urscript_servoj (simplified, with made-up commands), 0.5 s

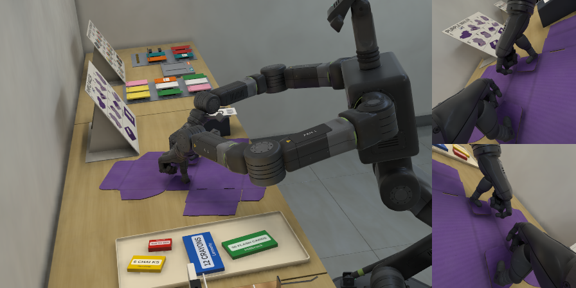R joints 89 30 -84 76 79 -43 3, 656 -64 809, 10 10 -99, 72 68 14, 30, tips 16 16 107, 16 78 107, 6 44 74, -10 40 66, -21 39 59. L joints 89 29 -85 76 78 -43 4, 656 55 811, 10 -10 -99, -71 69 -14, 29, tips 16 -16 107, 16 -77 107, 6 -44 74, -10 -40 66, -21 -39 60. Torso joints 182. Base. Camera 258 1755 1643, 14 -91 -38, -99 -12 -8
right: servoj([1.5516, 0.5224, -1.4687, 1.3319, 1.3757, -0.7564, 0.0591])
right: rq_move(175)
right: set_thumb([0.016, 0.016, 0.107])
right: set_index([0.016, 0.078, 0.107])
right: set_middle([0.006, 0.044, 0.074])
right: set_ring([-0.010, 0.040, 0.066])
right: set_little([-0.021, 0.039, 0.059])
left: servoj([1.5576, 0.5052, -1.4754, 1.3312, 1.3622, -0.7553, 0.0767])
left: rq_move(177)
left: set_thumb([0.016, -0.016, 0.107])
left: set_index([0.016, -0.077, 0.107])
left: set_middle([0.006, -0.044, 0.074])
left: set_ring([-0.010, -0.040, 0.066])
left: set_little([-0.021, -0.039, 0.060])
set_torso([0.182])
set_base([0.000, 0.000, 0.0000])

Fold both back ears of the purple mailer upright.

right: servoj([1.5836, 0.5475, -1.3922, 1.2932, 1.5973, -0.8585, -0.2478])
right: set_ring([-0.010, 0.040, 0.067])
right: set_little([-0.020, 0.039, 0.059])
left: servoj([1.5845, 0.5283, -1.3999, 1.2989, 1.5647, -0.8456, -0.2098])
left: set_thumb([0.016, -0.016, 0.106])
left: set_ring([-0.011, -0.040, 0.066])
